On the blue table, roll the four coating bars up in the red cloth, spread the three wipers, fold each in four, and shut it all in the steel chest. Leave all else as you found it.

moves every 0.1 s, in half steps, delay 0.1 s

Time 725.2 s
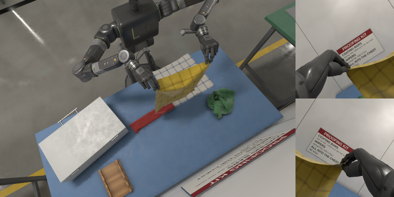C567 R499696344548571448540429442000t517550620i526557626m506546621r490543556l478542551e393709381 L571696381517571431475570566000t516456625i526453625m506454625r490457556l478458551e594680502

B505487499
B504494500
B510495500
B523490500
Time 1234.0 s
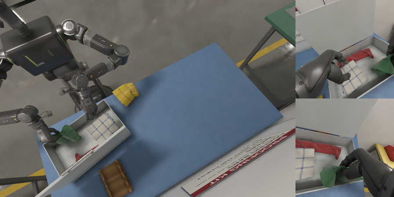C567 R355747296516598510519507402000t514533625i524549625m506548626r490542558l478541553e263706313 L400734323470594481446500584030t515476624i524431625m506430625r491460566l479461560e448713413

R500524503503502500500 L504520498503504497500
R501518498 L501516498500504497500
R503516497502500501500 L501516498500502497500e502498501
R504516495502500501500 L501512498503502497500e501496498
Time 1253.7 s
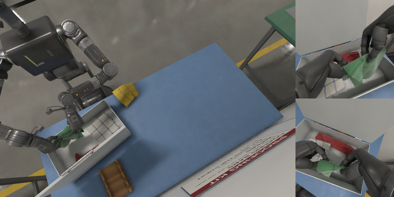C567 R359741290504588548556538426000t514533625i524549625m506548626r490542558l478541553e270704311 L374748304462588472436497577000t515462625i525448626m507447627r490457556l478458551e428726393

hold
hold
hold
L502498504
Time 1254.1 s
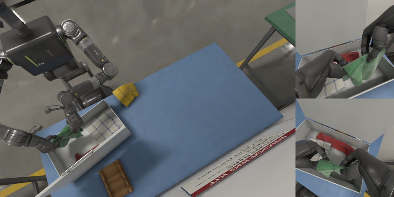C567 R359741290503588548556538426000t514533625i524549625m506548626r490542558l478541553e270704311 L374747304462588472436497577000t515462625i525448626m507447627r490457556l478458551e428726393

hold
R502496504
L500498503
R502496504
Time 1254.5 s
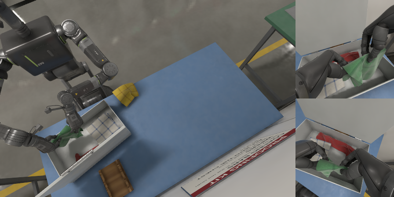C567 R359741290503588548556538426000t514533625i524549625m506548626r490542558l478541553e270704311 L374747304462588472436497577000t515462625i525448626m507447627r490457556l478458551e428726393

hold
hold
hold
hold
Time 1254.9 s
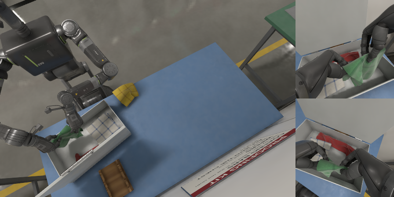C567 R359740290503588548556538426000t514533625i524549625m506548626r490542558l478541553e270704311 L374747304462588472436497577000t515462625i525448626m507447627r490457556l478458551e428726393

hold
R495508509497500500500 L496508507502500501500
R491518513 L491518513e502506504
R489522519496500502500 L490524518502500501500
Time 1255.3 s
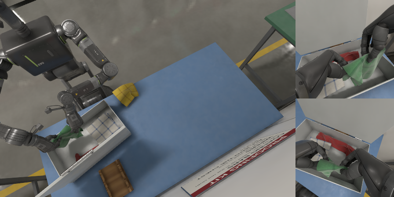C567 R358742291503588547556537426000t514533625i524549625m506548626r490542558l478541553e268705312 L373750305462588473436496577000t515462625i525448626m507447627r490457556l478458551e428727393

R489522519496500502500 L490522518502500501500
R488520516496498499500 L490522518
R490522515496498499500 L490522515502500501500
R490520515 L491522513502500501500
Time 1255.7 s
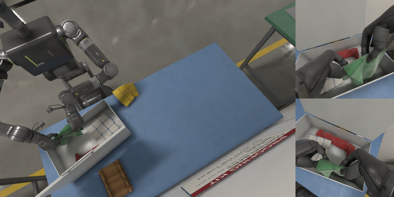C567 R356747294503590544557535425000t514533625i524549625m506548626r490542558l478541553e265708313 L371754308461588474436494576000t515462625i525448626m507447627r490457556l478458551e428730395

R493520515499500502500e490500502 L492522512503500503500
R496518507499500502500e493500502 L498520509
R499518504 L502518504502500501500
R503518500 L504518501502500501500
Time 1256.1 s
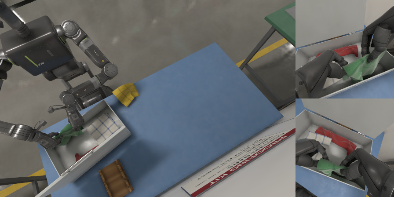C567 R354752295502590543557535425000t514533625i524549625m506548626r490542558l478541553e263709313 L370759309460588475436492576000t515462625i525448626m507447627r490457556l478458551e427732396

R504516498502500501500 L504516498503500503500
R505514497 L504514498
R507514495 L505514497503500503500
R508514494502500501500 L507514495502500504500
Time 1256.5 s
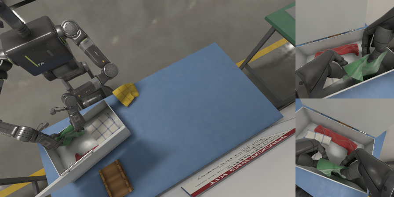C567 R355756294502590544556536425000t514533625i524549625m506548626r490542558l478541553e265710313 L370763308459588477436490576000t515462626i525448626m507447627r490457556l478458551e427733397

R509514492 L508512494502500504500
R512516489502500501500 L511512494503500503500
R515516489502500501500 L509512492503500503500
R513514488 L509512492503500503500
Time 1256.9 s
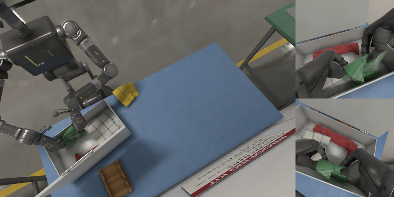C567 R358759292501589545556537426000t514533625i524549625m506548626r490542558l478541553e268711313 L372766306457588479436487576000t515462626i525448626m507447627r490457556l478458551e427733397

R513514488500500503500 L509512492505500504500
R513514488 L509510492
R513514488502500501500 L509510492503500503500
R513516488 L511512491503500503500
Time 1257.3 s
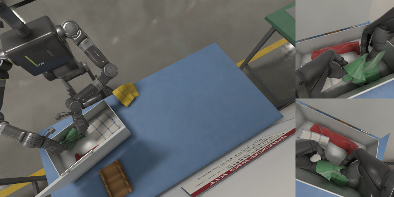C567 R360763289499589546556539427000t514533625i524549625m506548626r490542558l478541553e273713313 L374769304455587481437483576000t515462626i525448626m507447627r490457556l478458551e426734397

R512516486502500501500 L511514491505500504500
R515516486 L511514491
R515516486 L512514489503500503500e500496494
R515516486502500501500 L512516489503500503500e500494494
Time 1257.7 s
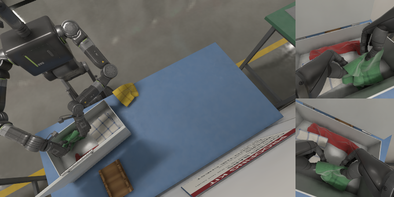C567 R363766285499588547555540427000t514533625i524549625m506548626r490542558l478541553e278714313 L376772302453587484437480575000t515462626i525448626m507447627r490457556l478458551e425734396

R513516485 L512516489505500504500
R515514486 L512514489
R515516486 L512514489503498503500
R515516486502500501500 L511514491503498503500
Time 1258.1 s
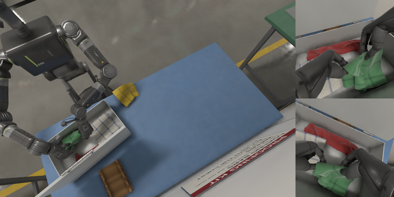C567 R366770282498588548555541427000t514533625i524549625m506548626r490542558l478541553e283715314 L378776299451586486437476574000t515462626i525448626m507447627r490457556l478458551e425733395

R513516485 L511514491502500504500
R513516485 L512514489503500503500
R513514488 L512514489503500503500
R513514488 L512512489503500503500
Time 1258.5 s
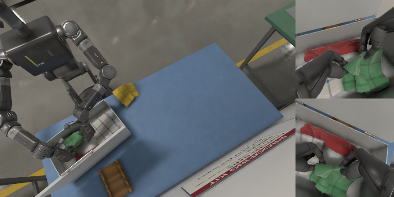C567 R369774279498587549555542428000t514533625i524549625m506548626r490542558l478541553e289716315 L381779297449585488438473574000t515462626i525448626m507447627r490457556l478458551e423733393

R513514488 L512512489
R513514485 L510512488502500501500
R512514486 L510512488503500503500
R513512488 L512510489503500503500
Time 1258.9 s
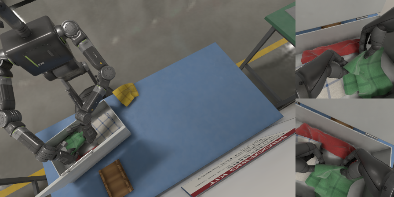C567 R372778275498587549555542428000t514533625i524549625m506548626r490542558l478541553e296716316 L383782294447584490439471573000t515462626i525448626m507447626r490457556l478458551e421733392

R512512489 L512510489
R511508491 L509508492502500501500
R508508491497500500500 L508508494
R507504492 L508504494
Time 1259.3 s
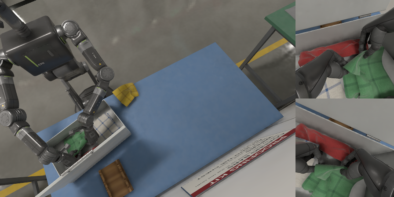C567 R374780273498587549555542428000t514533625i524549625m506548626r490542558l478541553e302716318 L385784292446584491439469573000t515462626i525448626m507447626r490457556l478458551e420733390

R507504492 L508504494
R507502492 L508504494
R507502495498500499500 L507506495
R504500498
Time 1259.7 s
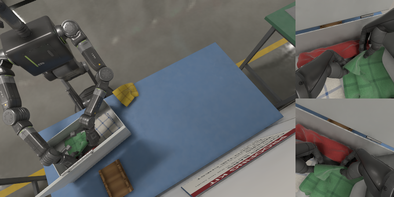C567 R376782271498588548555541428000t515533625i524549625m506548626r490542558l478541553e307715319 L386786290446584491439469573000t515462626i525448626m507447626r490457556l478458551e419732389

hold
hold
hold
hold
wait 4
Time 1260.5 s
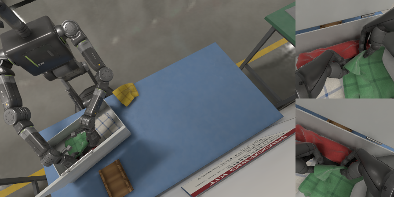C567 R376782270498588548555541427000t515533625i524549625m506548626r490542558l478541553e308715319 L386786290446584491439469573000t515462626i525448626m507447626r490457556l478458551e419732389

L500496503498500499500t502480493i497511496m499509495r500500501l500500501
L502496501497500497500t501492496i498502498m499501497r500501504l500500503
L502496501495500496500t500505499i499489501m499491499r500503508l501502507
R497496503 L502496501495500496500t500510499i499491499m499488499r500502505l501502504
L502494501t500512500i499488499m500489500l500501502
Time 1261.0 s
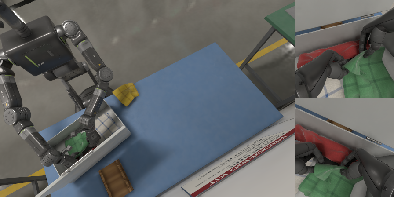C567 R376782270498588548555541427000t515533625i524549625m506548626r490542558l478541553e308715319 L387786289448585489438472573006t515463624i524442626m506442625r490459562l479460556e419733390

L502494501497500497500t500507500i499494499m500495500r500500502l500500502
L502494501494500498500t500502500i500497500
L503494503494500498500t500501500i500498500m500499500r500500502
L508490507495502496500r500500502l500500501
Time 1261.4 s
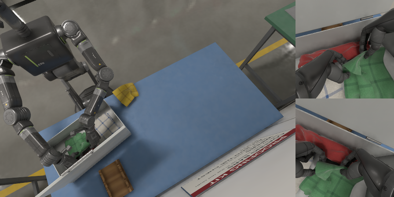C567 R376782270498588548555541427000t515533625i524549625m506548626r490542558l478541553e307715319 L387785289450585487438475574023t515472624i524434625m506434625r490460564l478460558e420733391

L512484508495504496500t500501500
L515480510495504496500m500499500
L515478510495504496500l501501501
L515480510495506496500
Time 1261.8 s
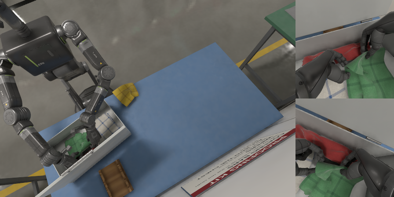C567 R376782270498588548555541427000t515533625i524549625m506548626r490542558l478541553e307715319 L390783290452586485439479576025t515473624i524433625m506433625r490460566l478460559e423733393

L513478509493506496500t500497500i500502500m500503500e521490510
R499498502 L508468512493508496500i500501500m500501500
L503456515491512498500t500492498i500503499m500503499r500500499l500500499
L498452517493514499500t500501500i500501500m499500500r499500500l500499500
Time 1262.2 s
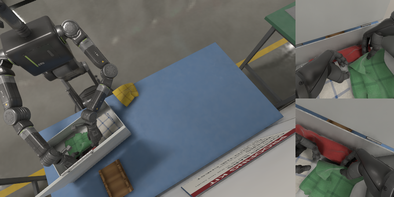C567 R376782270498588548555541427000t515533625i524549625m506548626r490542558l478541553e308715319 L392777292453587484442484580021t515471624i523434625m506434625r490460566l479461560e428730396

R499496504 L497450519493514499500t500496499i500502500m500503499r500500499l500500499
L497448519491514498500t501491497i499505499m500505498r500500497l500500498
L498452517491514498500t500502500i500499500m500499500r500500501l500500501
L498470511494510500500t500498500i500501500m500501500r500500501l501500500
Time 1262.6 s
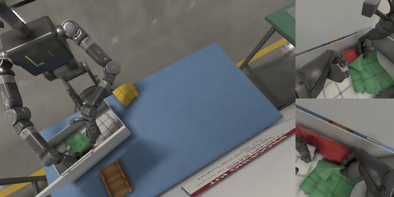C567 R376782270498588548555541427000t515533625i524549625m506548626r490542558l478541553e308715319 L392767296453587483451490586010t516463622i523438624m506438623r490460564l479461558e433728399

L499488504t499506502i501499501m500499502r500500502l500500501
Lt500499500i500501500m500501500
Lt500504501m500499501
hold
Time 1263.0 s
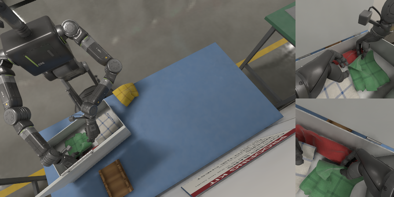C567 R376782270498588548555541427000t515533625i524549625m506548626r490542558l478541553e308715319 L392765296452586483453491588015t515467623i523437625m506437625r490460566l478461559e434728400

hold
hold
L497498503i500499501
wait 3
L477502499497502500500t500496500i500506500m500505500
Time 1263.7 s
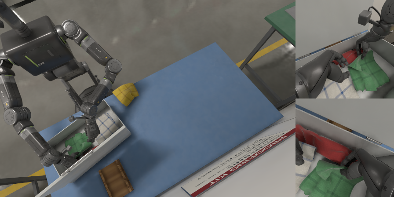C567 R376782270498588548555541427000t515533625i524549625m506548626r490542558l478541553e308715319 L392765296452586483453491588019t515470624i523436626m506436625r490460566l478461559e434728400

L457508495496502502500
L443512493496504502500t500496500i500506499m500505499e476512482
L446512493497504503500t500496500m500504499e477510483
L446510493495504503500t499500500m500501500e475512483
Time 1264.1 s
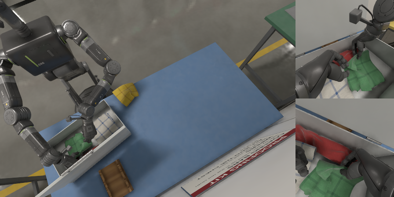C567 R376782270498588548555541427000t515533625i524549625m506548626r490542558l478541553e308715319 L383767295451585482455493589008t515466624i523443625m506442625r490460566l478461559e430730397

L447512494495502503500t500496499i500503500m500502500r500500499e473516485
L448512492495502503500t500499500i501500500m500501500r500499500
L453516491497502503500t500496499i500501499r500500499
L459516489497502503500t501491497i499503498m500504498r500500498l501500498
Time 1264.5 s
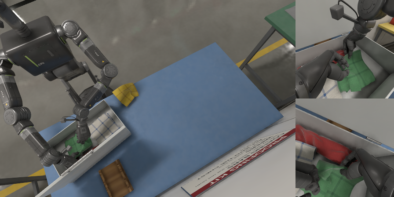C567 R376782270498588548555541427000t515533625i524549625m506548626r490542558l478541553e308715319 L373770293448583481457494590004t515463624i524445625m506444625r490460566l478461559e424733394

L465518488t500501500i500499500m500499500r500500501l501500500
L469520487t500498499i500501500m500501499r499500500
L473520485t500495498i499503499m500503499r500500497l500499498
L476522488t501490497i499505499m500505498r500500497l500500497
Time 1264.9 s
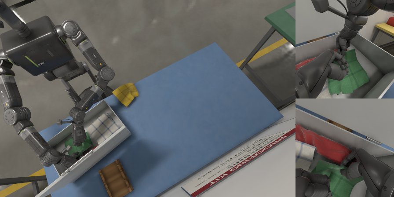C567 R376782270498588548555541427000t515533625i524549625m506548626r490542558l478541553e308715319 L365774290447583481458494591000t515459622i523446624m506445624r490460565l479461559e418736391

L481522489i499504499r500500497l501500497
L487524491t501497500i500502500m500501500r500500497l501499498
L492524493t499507503i501497501m500496502r500499503l500500503
L498528499l500500503
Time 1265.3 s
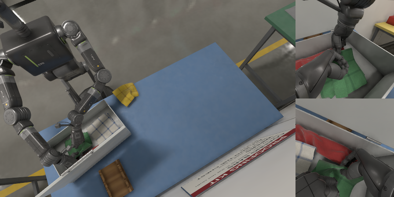C567 R376782270498588548555541427000t515533625i524549625m506548626r490542558l478541553e308715319 L362779287447583481458494591000t516457622i523447625m506447624r490460561l479460555e414737390

L501526498
L504524501r500500502l500500502
L504518501r500501501
L509514505l500501501
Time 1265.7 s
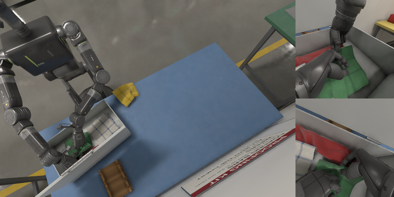C567 R376782270498588548555541427000t515533625i524549625m506548626r490542558l478541553e308715319 L362785286447583481458494591004t515463625i524444625m506444625r490459566l479460559e412739390

L510508506
L513504509e512496505
L513500509
L515498510
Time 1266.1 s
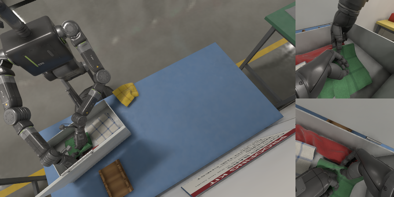C567 R376782270498588548555541427000t515533625i524549625m506548626r490542558l478541553e308715319 L364787287447583480458495591004t515463625i524444625m506444625r490460566l479461560e414739391

L515498510
L516498512
L515496510
L515496510
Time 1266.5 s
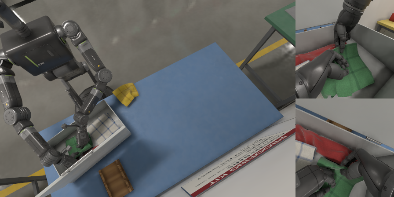C567 R376782270498588548555541427000t515533625i524549625m506548626r490542558l478541553e308715319 L368787289447583480458494591004t515463625i524444625m506444625r490460566l479461560e416739393

L516496512
L516496512
L518496510
L518496510
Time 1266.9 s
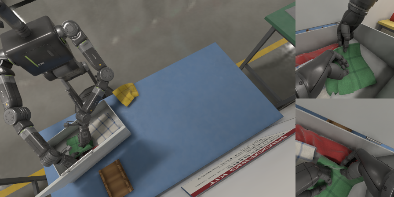C567 R376782270498588548555541427000t515533625i524549625m506548626r490542558l478541553e308715319 L371787291447583480458495591004t515463625i524444625m506444625r490460566l479461560e419739395

L515496510
L516496509
L518496510
L518494507
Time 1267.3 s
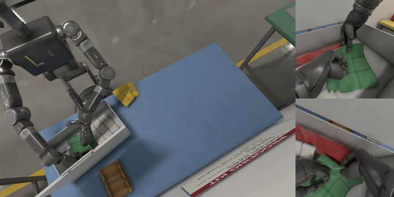C567 R376782270498588548555541427000t515533625i524549625m506548626r490542558l478541553e308715319 L375786292447583480458494590004t515463625i524444625m506444625r490460566l479461560e422739397

L518494507
L520494504
L520494504
L519492503
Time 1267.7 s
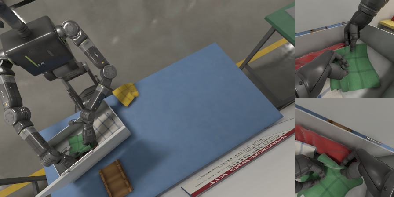C567 R376782270498588548555541427000t515533625i524549625m506548626r490542558l478541553e308715319 L378786293447583480458495591004t515463625i524444625m506444625r490460566l479461560e424738398

L517492504
L519494503
L519494503e513488500
L519492503
